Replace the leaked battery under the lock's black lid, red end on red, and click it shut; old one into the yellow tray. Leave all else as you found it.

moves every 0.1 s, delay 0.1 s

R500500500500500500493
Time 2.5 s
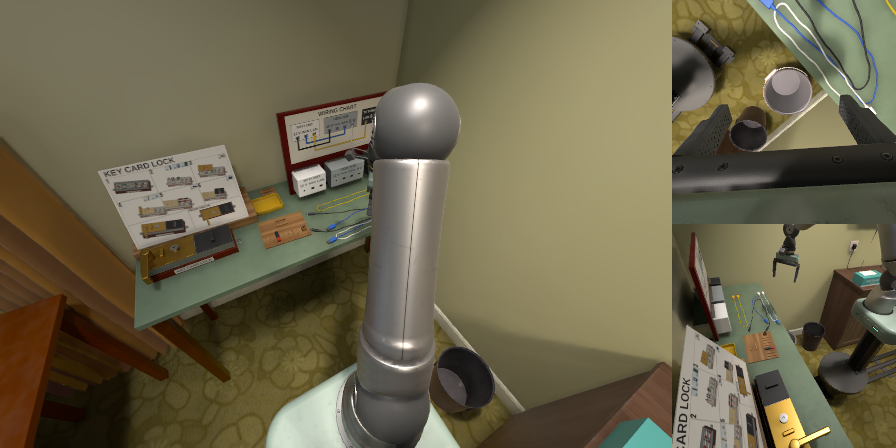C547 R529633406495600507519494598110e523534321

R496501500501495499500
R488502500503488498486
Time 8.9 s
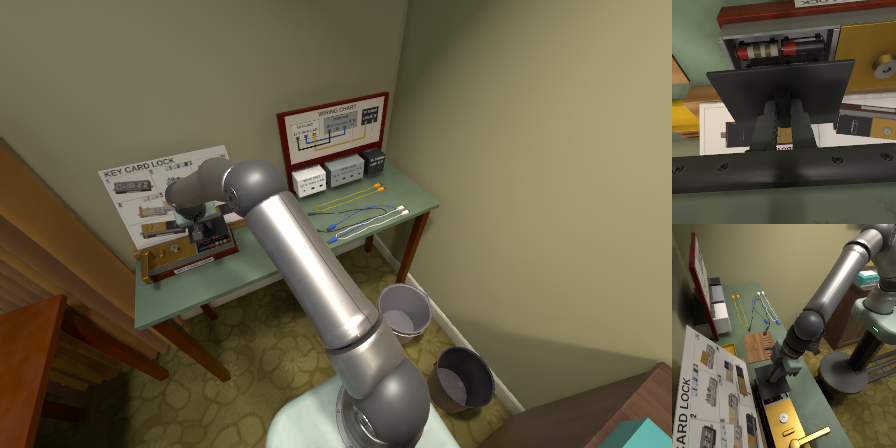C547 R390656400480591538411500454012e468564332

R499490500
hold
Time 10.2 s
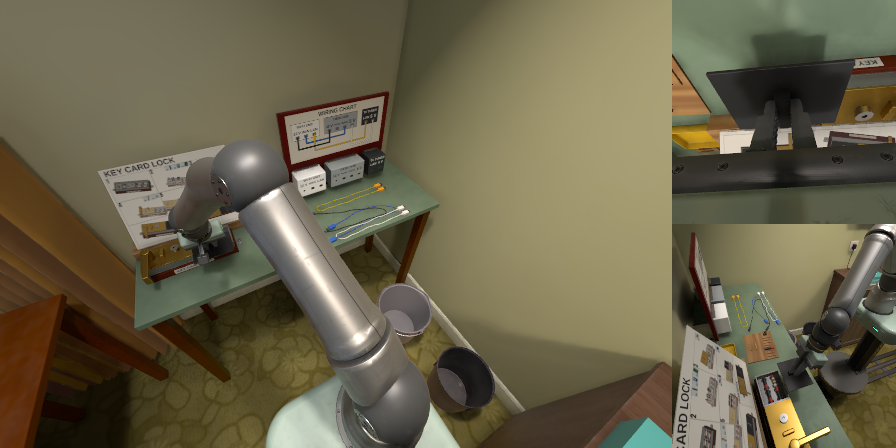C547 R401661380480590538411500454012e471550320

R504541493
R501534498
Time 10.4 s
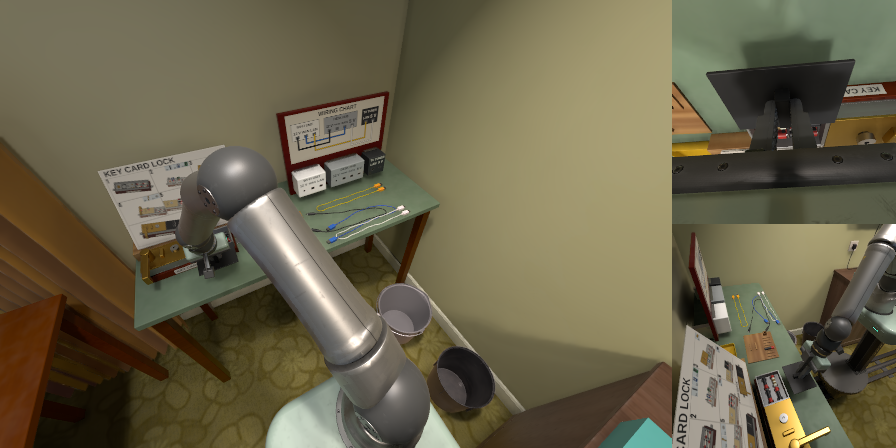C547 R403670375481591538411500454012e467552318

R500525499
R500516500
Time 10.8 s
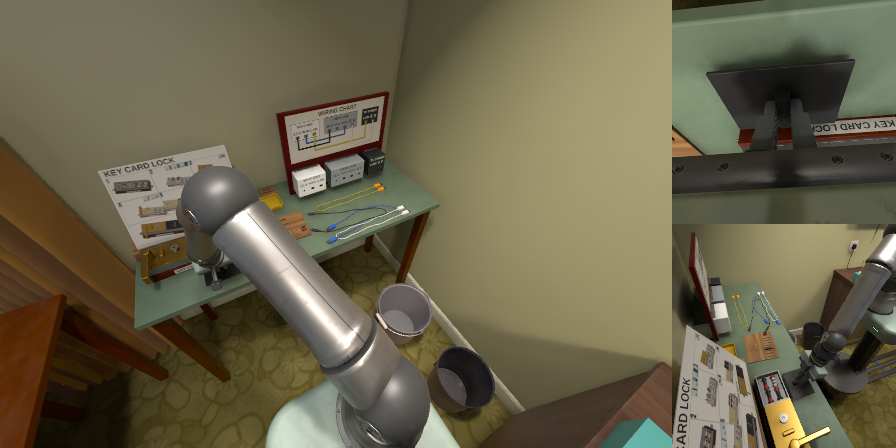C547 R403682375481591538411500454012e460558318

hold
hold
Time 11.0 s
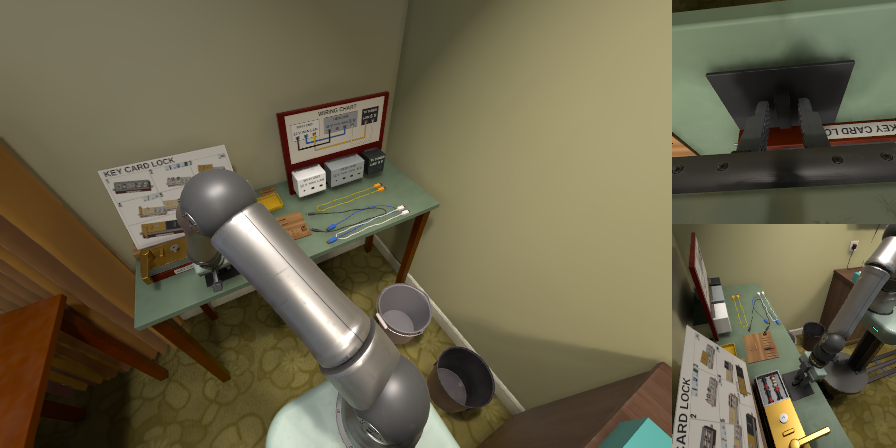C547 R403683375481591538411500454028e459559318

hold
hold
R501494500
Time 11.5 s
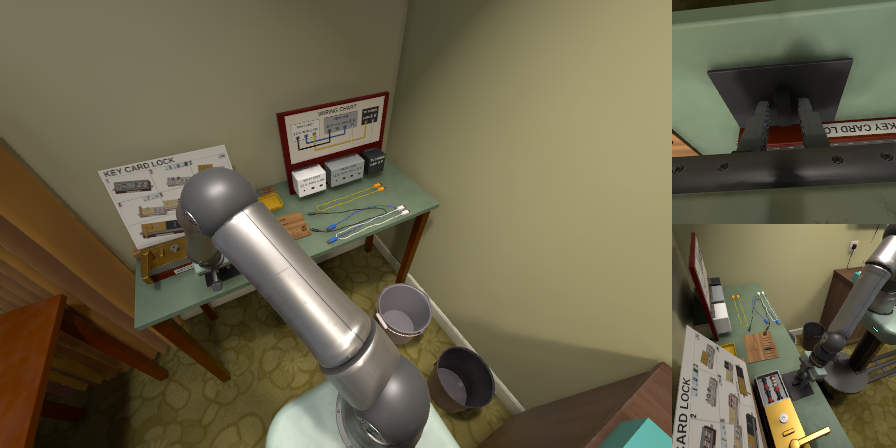C547 R403681375481591538411500454028e460559318

R499487501499492498500
R499487502498488496500
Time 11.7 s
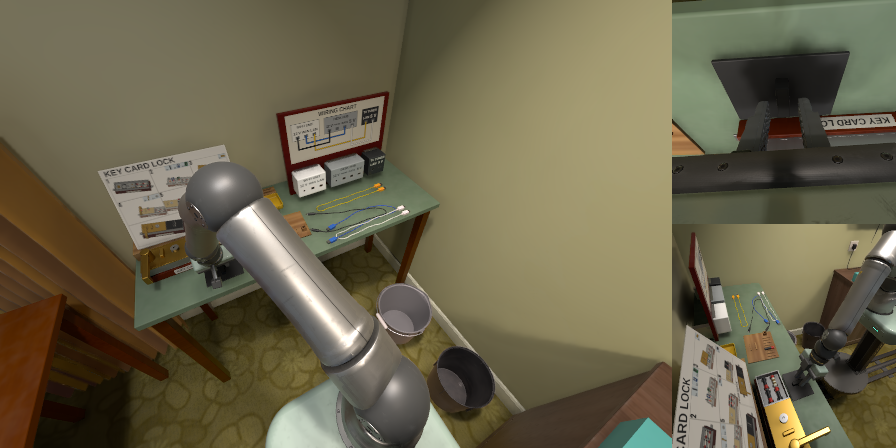C547 R403678375480591537413501450028e462557319

R499486502498484495500
R499486502499483495500
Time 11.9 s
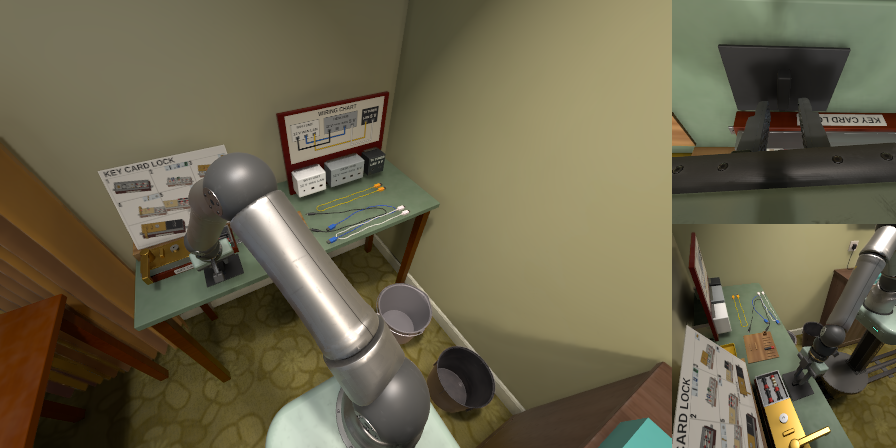C547 R403675375479592533419503441028e466556323

R499487503499483495493
R498488504498483495500
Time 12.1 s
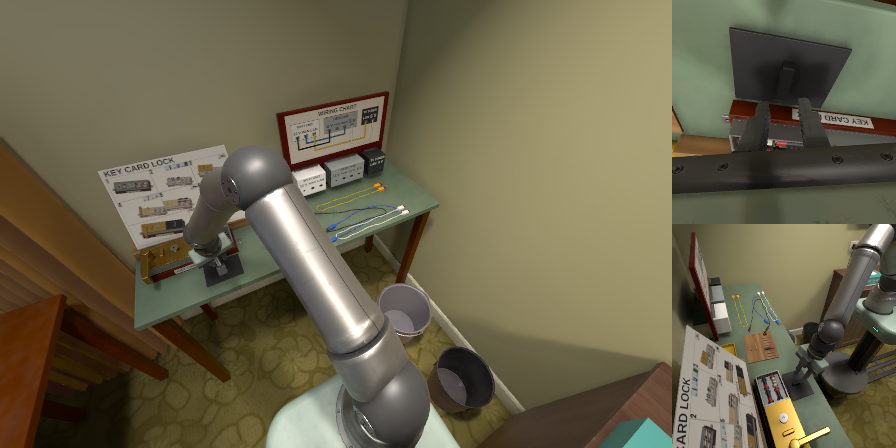C547 R402672376479593530428506431028e471555327

R499489506498483495500
R498491508498483495500
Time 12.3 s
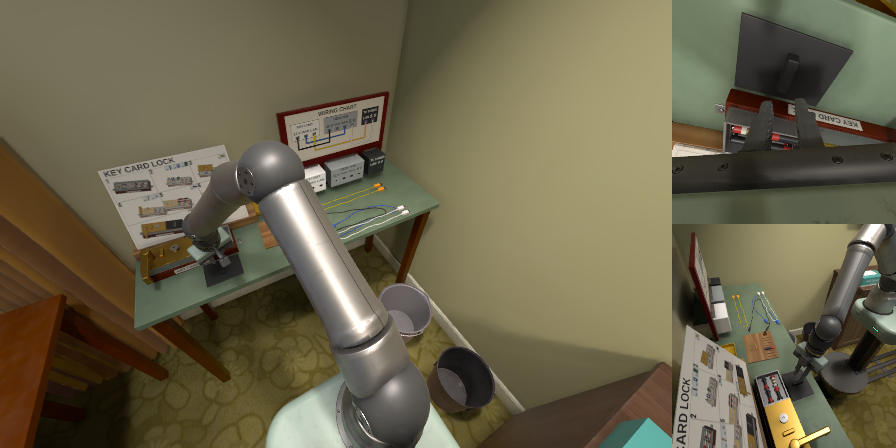C547 R402670377479594525438507422021e476556331

R497494510498482495500
R497497512498482495500
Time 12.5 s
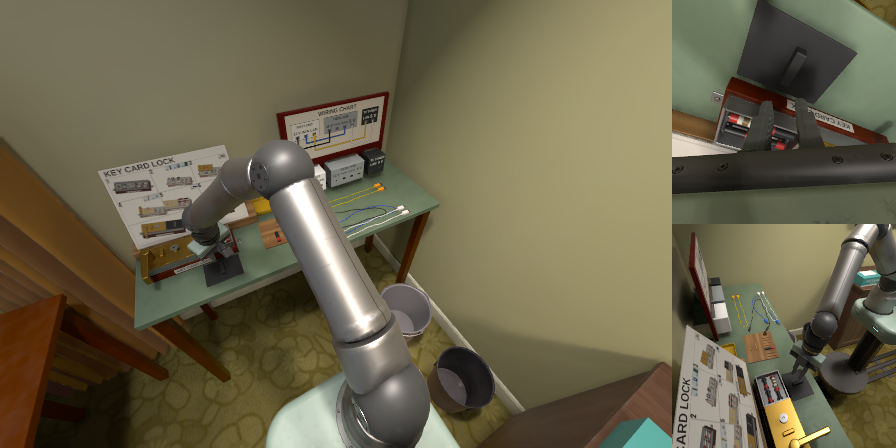C547 R402668379480596521449508414021e479557335

R497498512499483495500e508518519
R497499512499483495500e506519517
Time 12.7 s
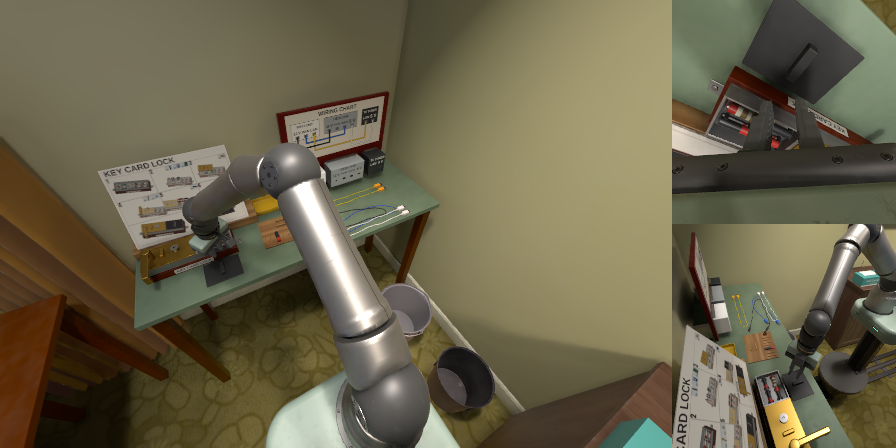C547 R401667382481597517462509408021e482561339

R498501513498483495500
R497502512498483495500
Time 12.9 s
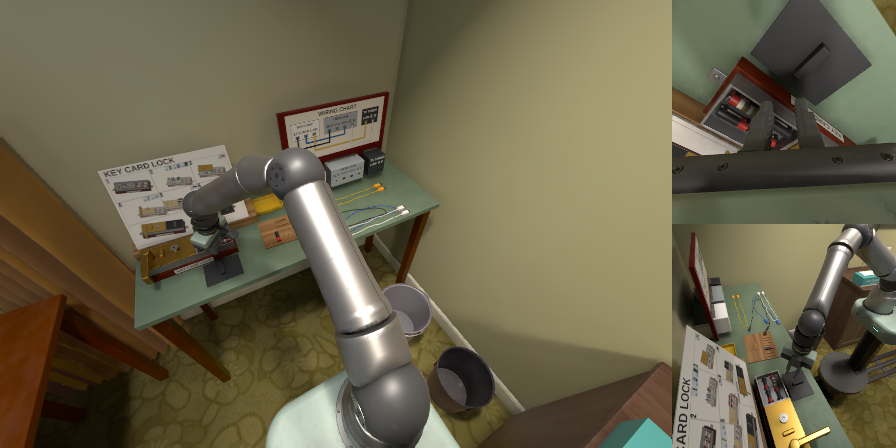C547 R400667385483598513478509403021e483567345

R497502512499483495500
R498502513499483495500
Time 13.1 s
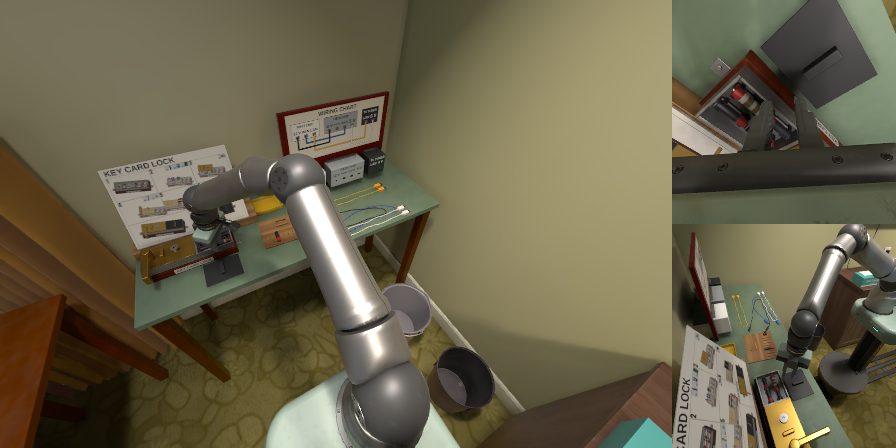C547 R400667387485598510488508401021e483570346

R498503513499483495500
R497503512498483495500
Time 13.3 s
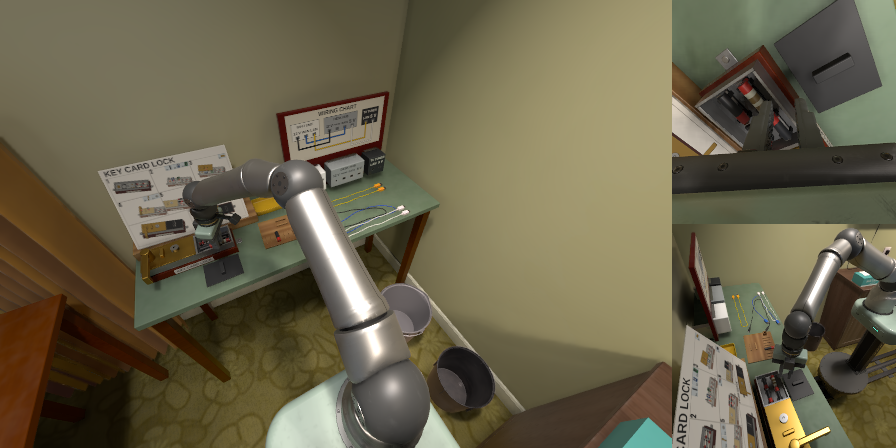C547 R399668390488599507502508400021e482574348

R497502512498483495500
R498502513499483495500
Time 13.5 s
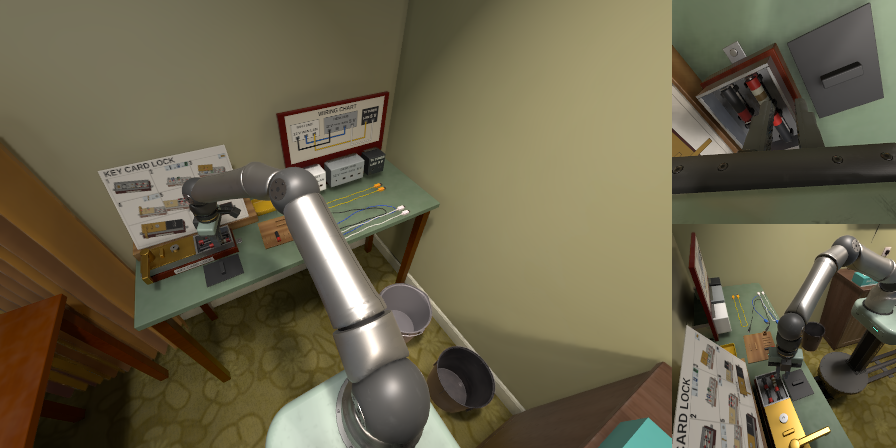C547 R399668393491599504516505401021e480579349

R498502513499483495500
R498503512499483495500
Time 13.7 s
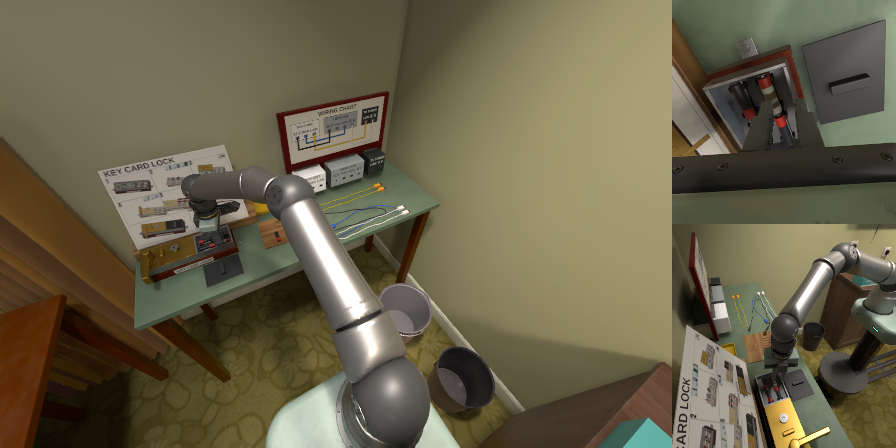C547 R398669396495600502532503405021e476586350

R498503511499484495500
R499501506499490497500
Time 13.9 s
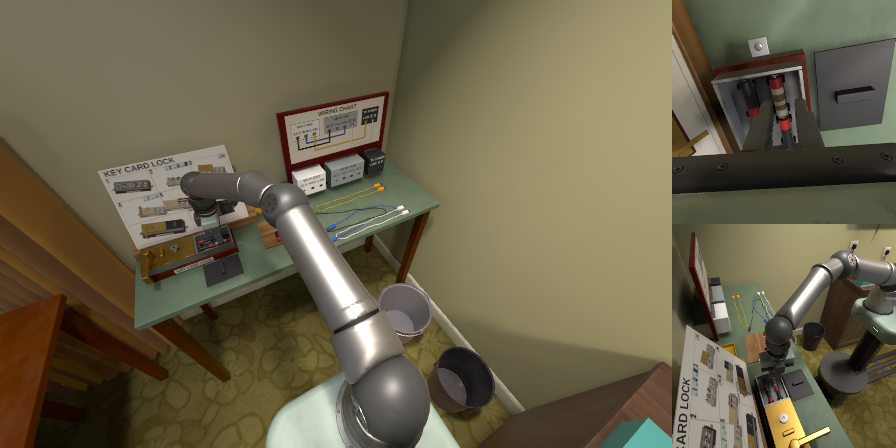C547 R398669399499600500544501410021e472592349

hold
hold
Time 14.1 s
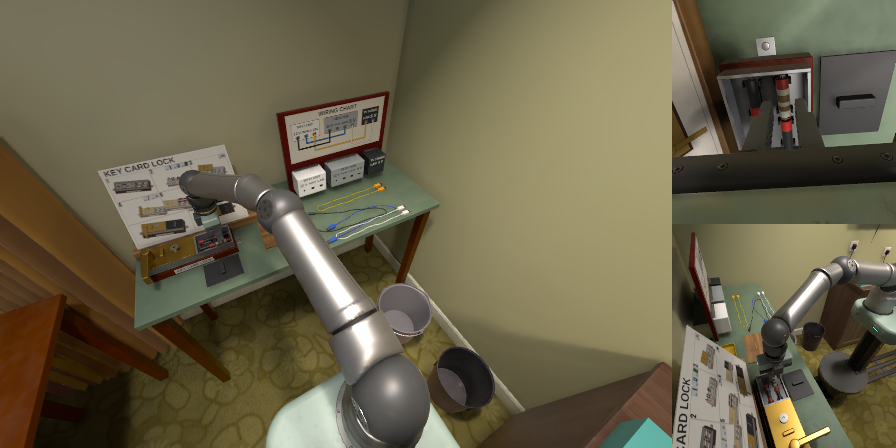C547 R398669399500600500547500412021e471593349

hold
R499509500
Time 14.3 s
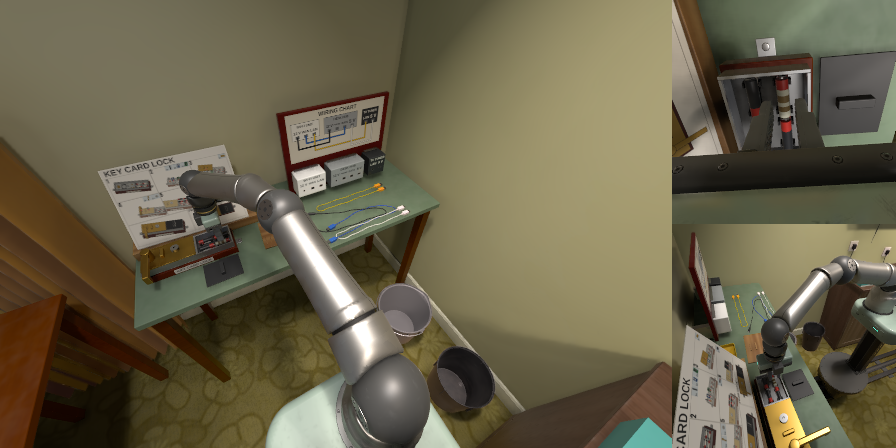C547 R398669399500600500546500411021e471593349

R499517500501500500500
R500518500
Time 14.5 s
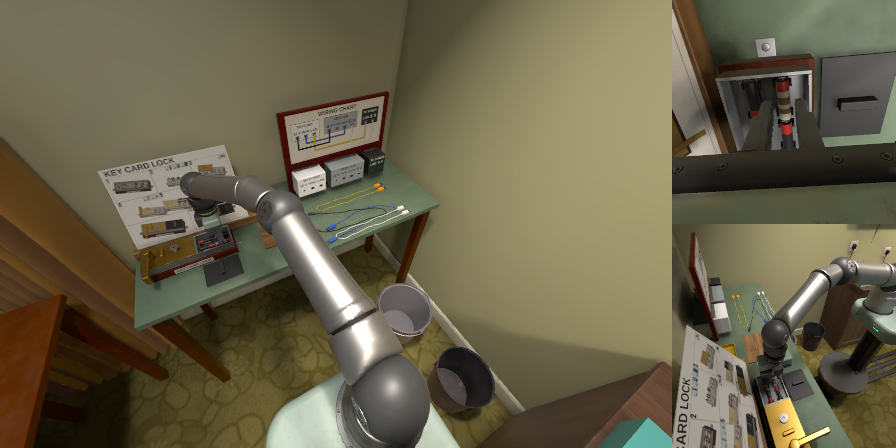C547 R398672399500600500546500411021e471593349

R500512500
R500507500
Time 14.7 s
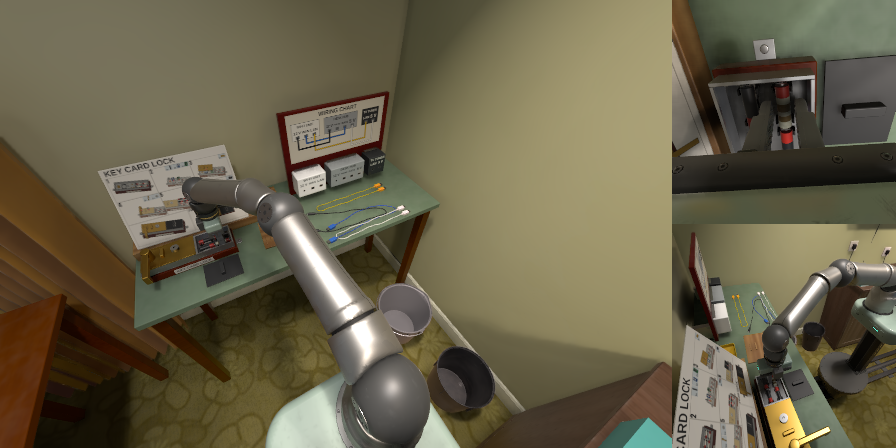C547 R398676399500600501546501411021e470596350

hold
hold
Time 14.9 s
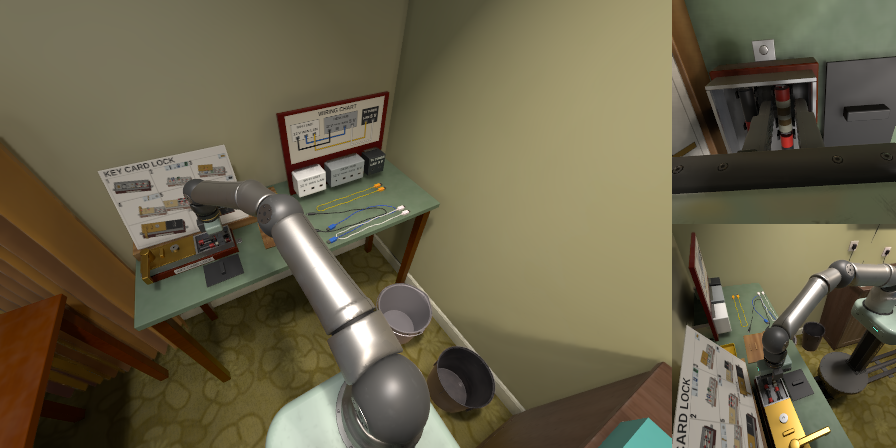C547 R398677399500600501546501411021e470596350

R500499500500500500479
hold
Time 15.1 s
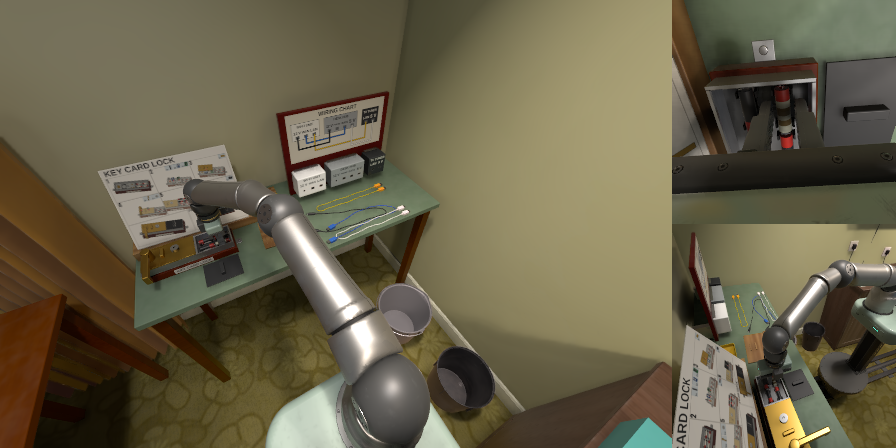C547 R398677399500600501546501411019e470596350

R500500500
hold
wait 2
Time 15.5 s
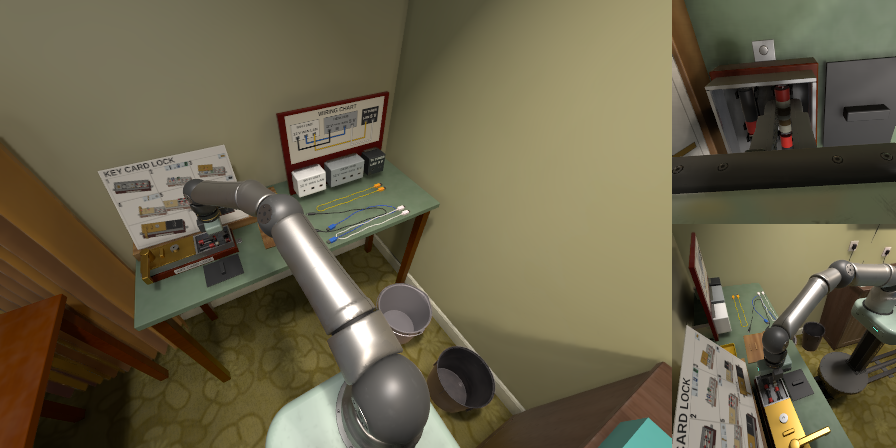C547 R398677399500600501546501411012e470596350

R500496500
R500491500
R500484500
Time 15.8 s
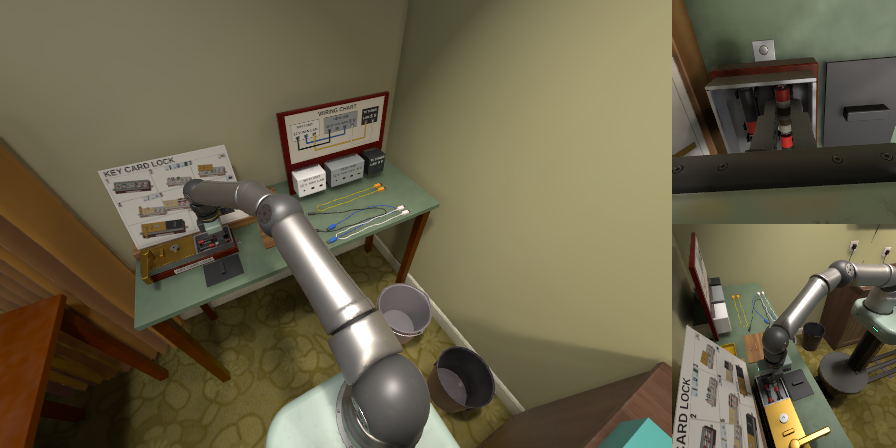C547 R398677399500600500546501411012e471596349

R501477502501501501500
R509470509503502501500
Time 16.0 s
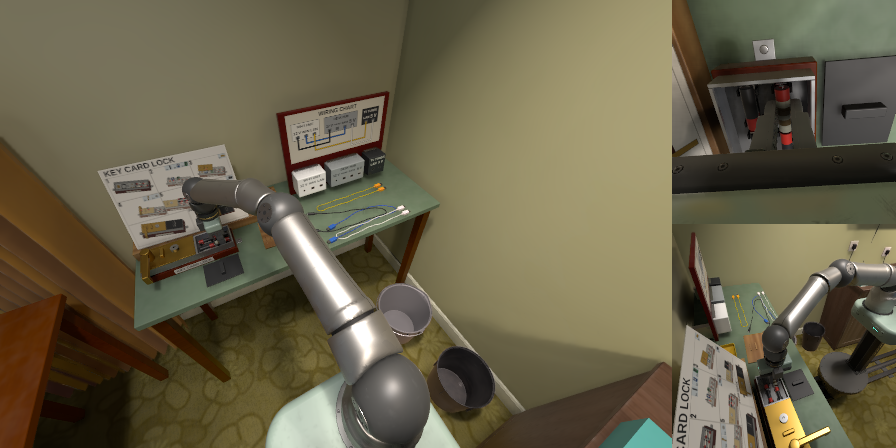C547 R398673399499600501546501411012e471592349

R519474518506504502500e522477507
R528489527508505503500e530480510
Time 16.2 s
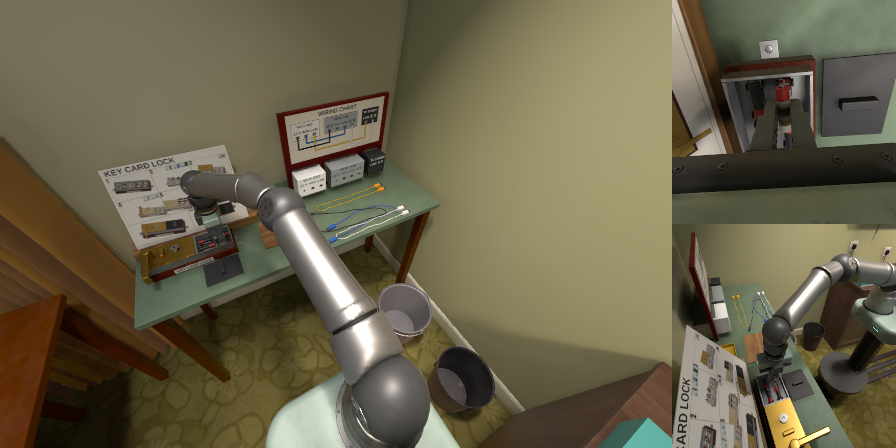C547 R399668401499600503545503411012e473590349

R535501533508505503500
R537505537508505503500
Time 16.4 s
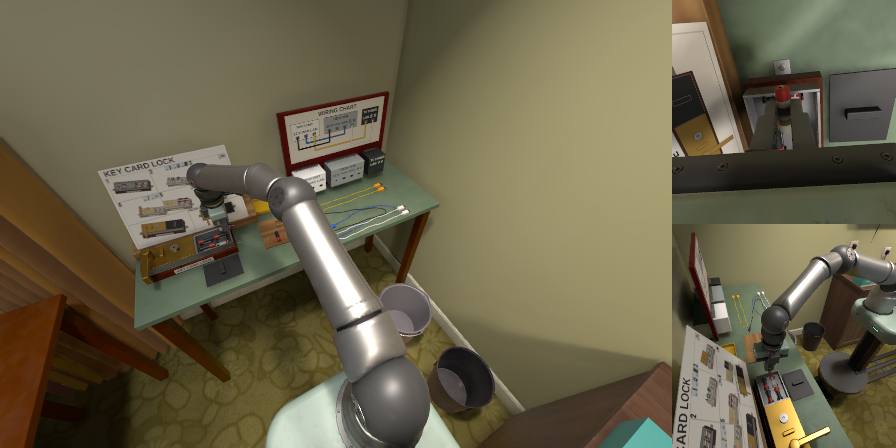C547 R407665409496599511540511409012e483583353

R536505539508505503500
R531505541509505503500
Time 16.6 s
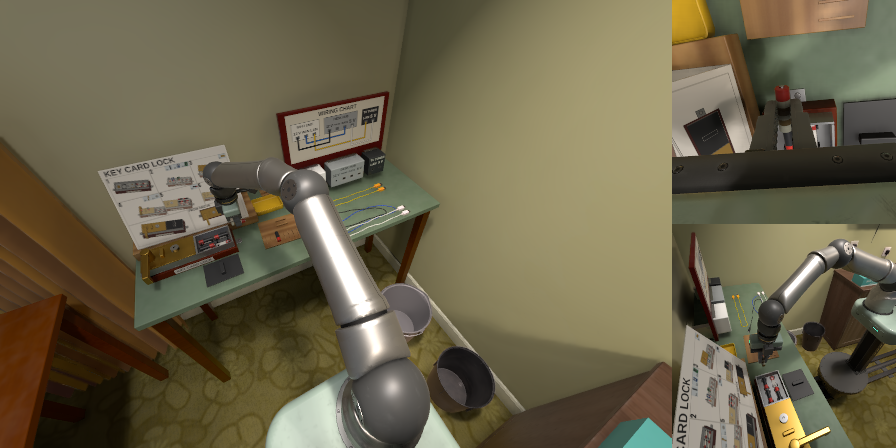C547 R414666415495599515537516409012e486583354

R527505545509505503500
R520506548509505503500
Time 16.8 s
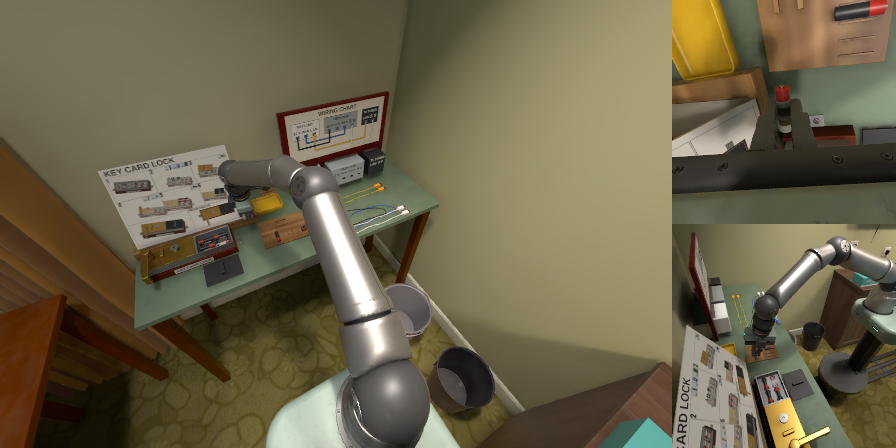C547 R422667427493597524533525409012e491583356

R515507550509505503500
R508510546509505503500
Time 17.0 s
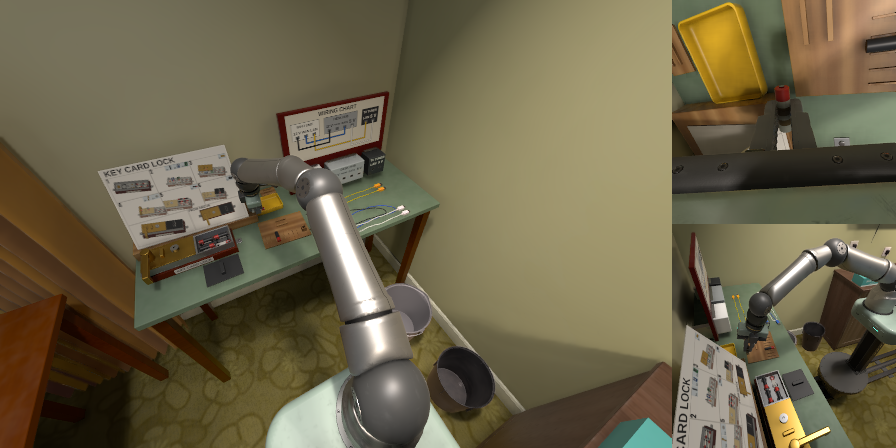C547 R427668438492595530528531409012e491589358

R505514540509505503500
R501515526509505503500
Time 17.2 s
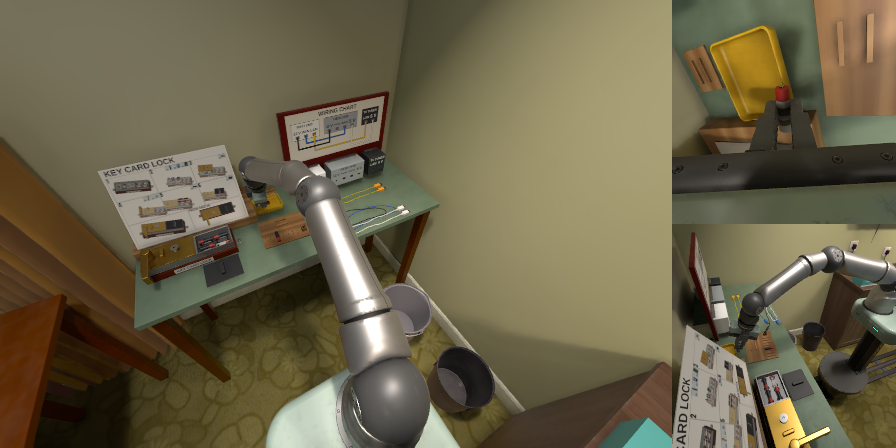C547 R428670445491593535525536410012e490592358

R499514513508505503500
R498508505505503502500
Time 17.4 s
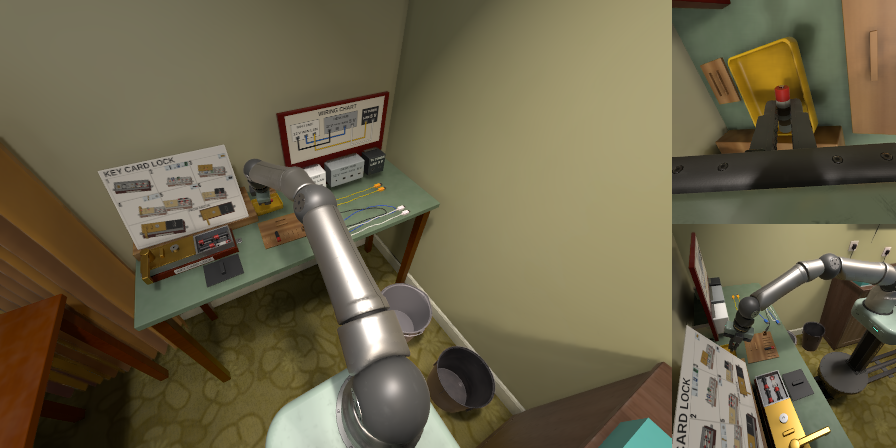C547 R429674452491591541520542412012e489597359

hold
hold
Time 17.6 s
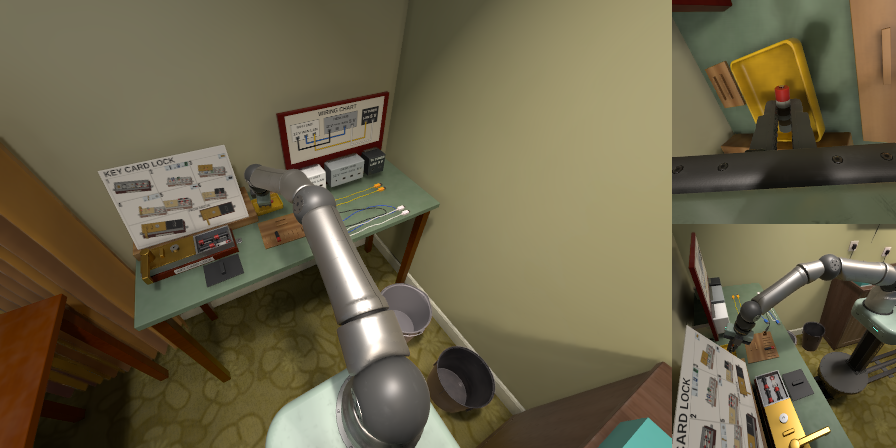C547 R429676453490589545517546413012e488597359

hold
R499509502
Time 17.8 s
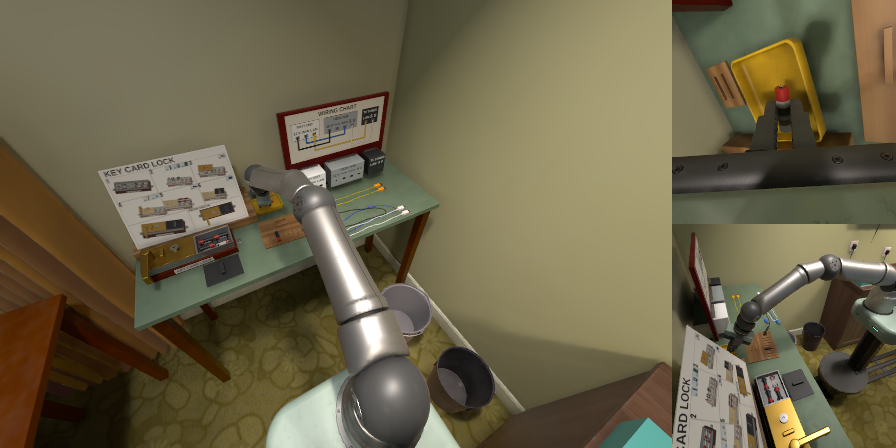C547 R428676453490588546517547413012e488597359

R499517505
R499518506501500500500
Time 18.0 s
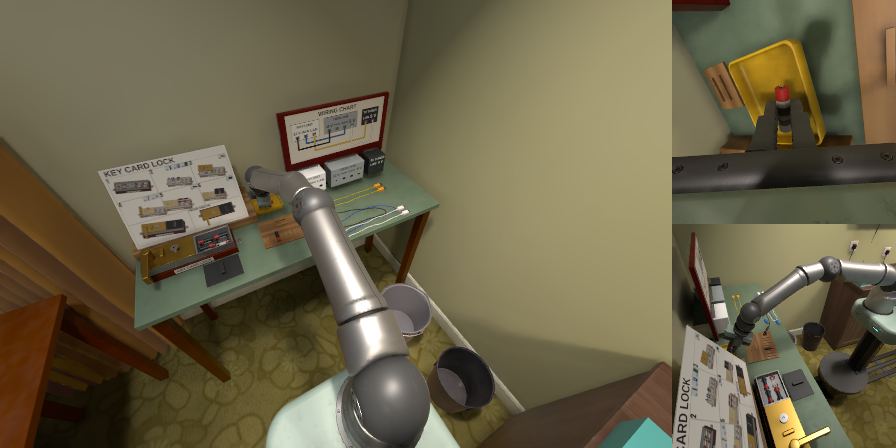C547 R428678454490589545518546413012e488599359

R499513504501500500510
R500508502500500499506
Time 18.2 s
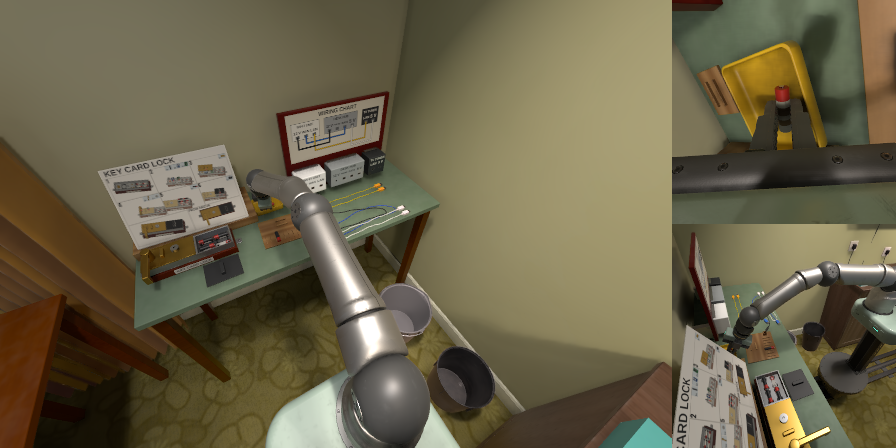C547 R428682455490588546517547414012e486603359

hold
hold
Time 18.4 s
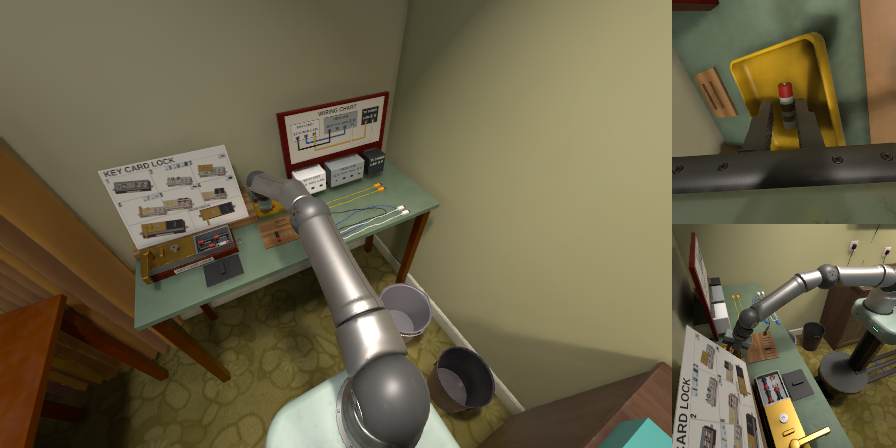C547 R428683456491588546518547413018e485606359

hold
hold
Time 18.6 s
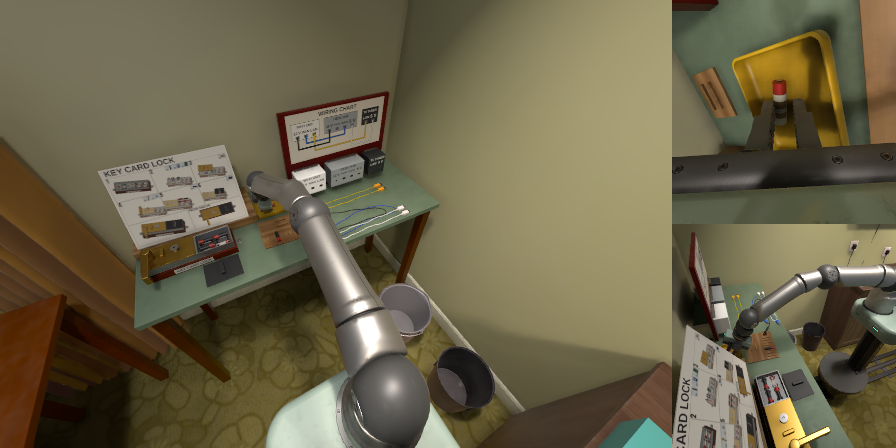C547 R428683456491588546518547413018e485606359

hold
R500493498
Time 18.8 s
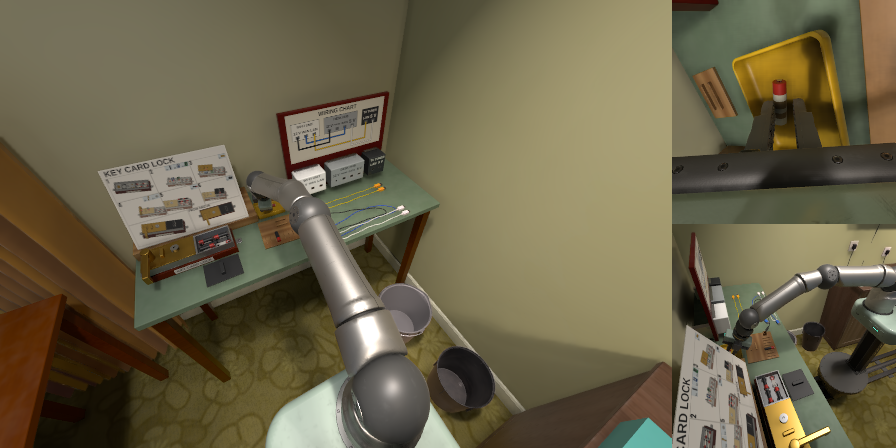C547 R428683456491588546518547413018e485606359

R500486495500501501500
R502481493498507502500e506483500
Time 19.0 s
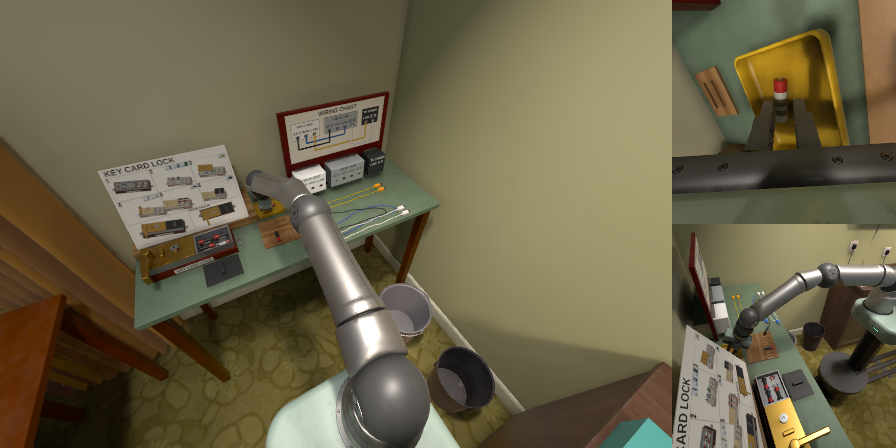C547 R428681455491588546517547413018e486604359

R503481491495513502500
R505483487494516503500
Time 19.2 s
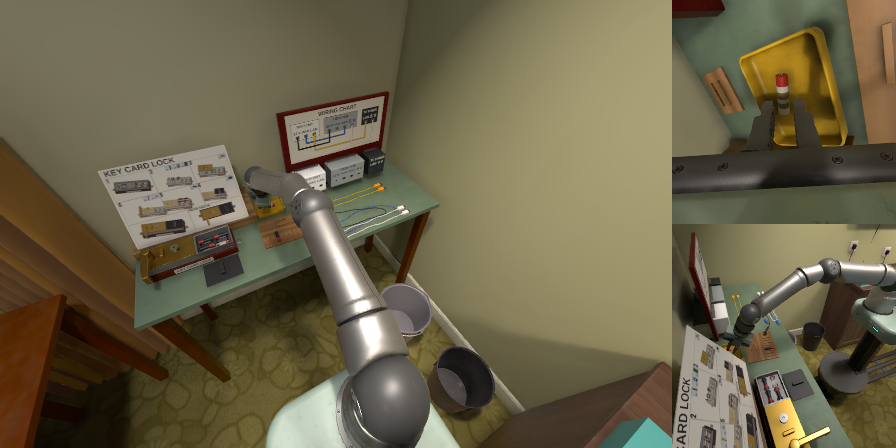C547 R429677453493589545510545411018e487600359

R506486483494517503500
R508490481494517503500
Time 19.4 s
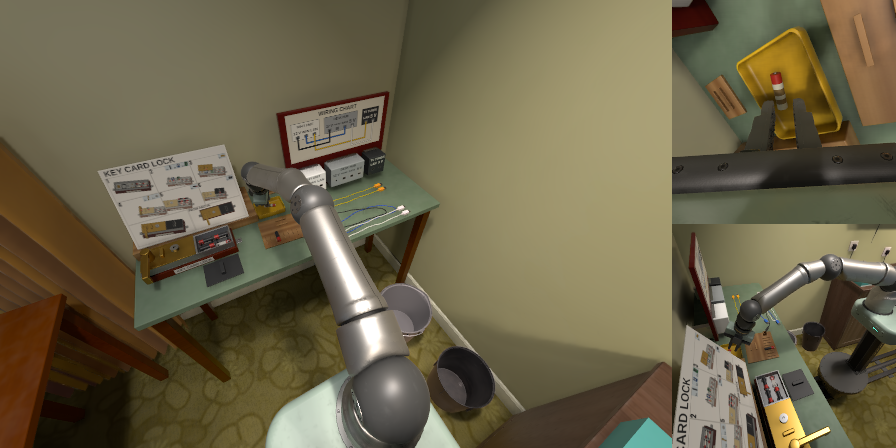C547 R430673450496591541498541409018e487597358

R508495479493517503500
R510499479493518503500
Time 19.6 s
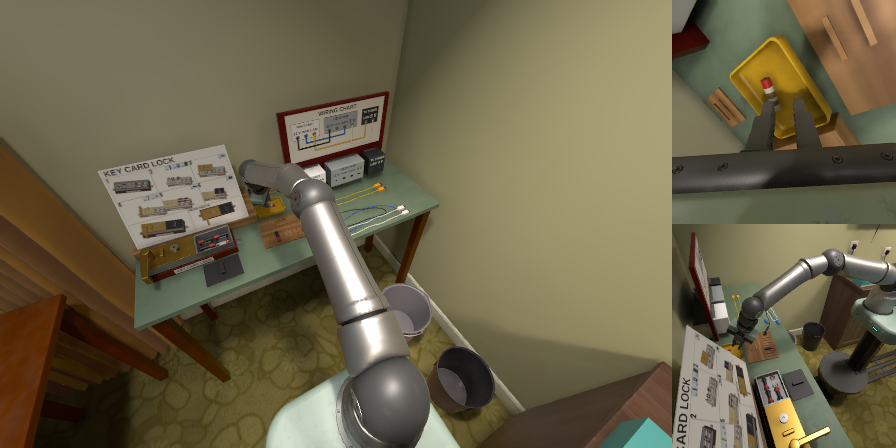C547 R432671445499593537485537408018e488592357

R510501478494518503500
R509502477494517503500
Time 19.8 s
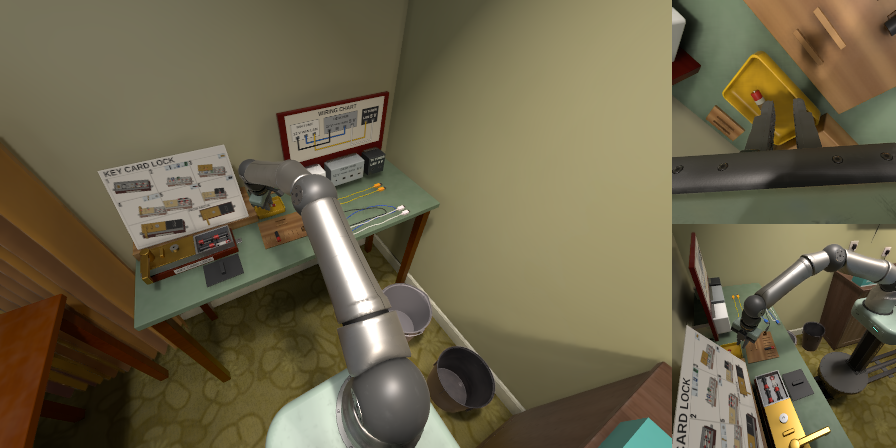C547 R434671441501594533471532410018e489588357

R509502477493517503500
R509502478493517503500
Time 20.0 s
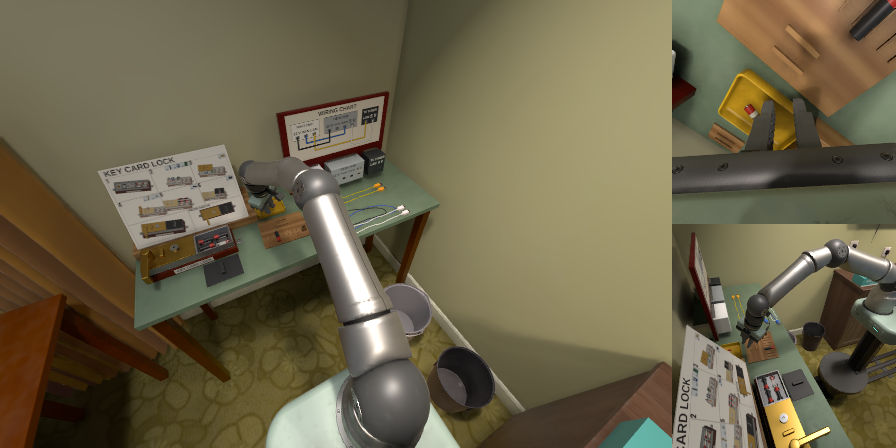C547 R436672436503596528458527413018e490584356

R509502478494517503500
R509502477494517503500e510489499
